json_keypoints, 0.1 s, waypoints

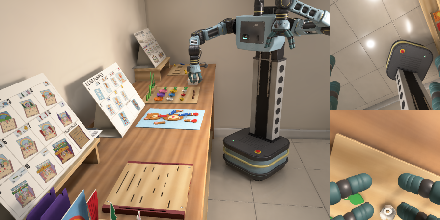R 553 -99 833, 0 0 -100, 37 93 0, 24, tips 19 -20 109, 19 20 109, -19 20 109, -19 -20 109. L 341 354 1087, 1 0 -100, 24 -97 0, 112, tips 19 66 131, 19 -66 131, -19 -66 131, -19 66 131. Base. Camera 1706 1204 1343, -53 -77 -37, -81 59 -7
{"right": {"points": [553.0, -98.7, 953.1, 544.5, -119.2, 833.1, 561.0, -78.1, 833.0], "thumb": [18.5, -20.2, 109.4], "index": [18.6, 20.3, 109.1], "middle": [-18.6, 20.4, 108.9], "ring": [-18.6, -20.3, 109.4]}, "left": {"points": [340.5, 354.1, 1206.7, 357.2, 290.4, 1086.8, 325.0, 418.1, 1086.7], "thumb": [18.5, 66.1, 131.0], "index": [18.6, -66.1, 131.1], "middle": [-18.6, -66.1, 131.1], "ring": [-18.6, 66.1, 131.0]}, "base": [0.0, 0.0, 0.000]}

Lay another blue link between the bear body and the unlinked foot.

{"right": {"points": [553.4, -97.1, 952.7, 545.1, -118.4, 832.9, 561.6, -77.6, 832.5], "thumb": [18.5, -19.4, 109.3], "index": [18.6, 19.4, 108.9], "middle": [-18.6, 19.5, 108.7], "ring": [-18.6, -19.4, 109.2]}, "left": {"points": [341.7, 354.9, 1206.1, 358.3, 291.0, 1086.2, 326.0, 418.7, 1086.0]}, "base": [-24.1, -21.2, 0.000]}
